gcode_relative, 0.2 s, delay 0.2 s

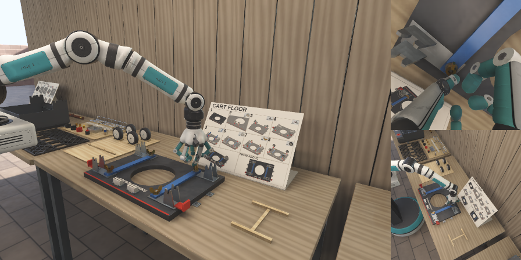R 579 -456 60, 0 0 -100, 21 98 0, 22, tips 0 -2 148, 26 -8 108, 16 22 109, -16 22 108, -26 -8 109. Base. Camera -149 -1007 464, 77 57 -28, 60 -80 1

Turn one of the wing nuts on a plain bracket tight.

G91 G1 X-7.9 Y-16.7 Z0.2 A0.0 B0.0 C0.0 S20.4
